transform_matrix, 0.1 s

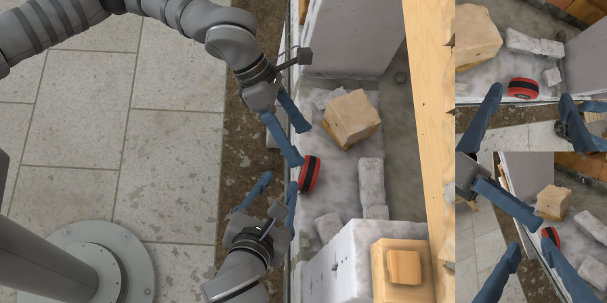R 648 46 1136, 35 79 -50, 91 -40 0, 32. L 693 143 1116, 52 -50 -69, -26 -87 42, 90. Camera 547 -218 1934, 1 39 -92, 100 -1 0
right matrix: 0.203 0.915 0.349 0.648 0.455 -0.404 0.794 0.046 0.867 -0.003 -0.498 1.136; gripper: 0.032
left matrix: 0.812 -0.260 0.522 0.693 0.041 -0.867 -0.496 0.143 0.582 0.424 -0.694 1.116; gripper: 0.090

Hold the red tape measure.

right matrix: 0.202 0.915 0.349 0.649 0.456 -0.404 0.793 0.046 0.867 -0.001 -0.498 1.136
left matrix: 0.813 -0.261 0.521 0.698 0.040 -0.867 -0.496 0.138 0.581 0.424 -0.694 1.101; gripper: 0.084
